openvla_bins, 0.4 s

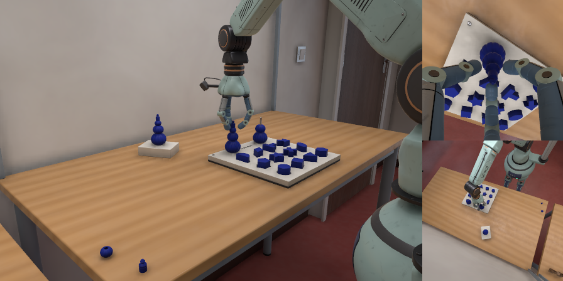R 66 -49 1057, 0 96 28, 67 -21 71, 32, tips 0 -25 146, 20 12 146, -20 10 145. Base. Camera 365, 0 -96 -29

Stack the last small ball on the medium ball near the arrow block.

125 104 115 128 128 128 77 128 129 128 127 127 128 129 128 128 128 128 128
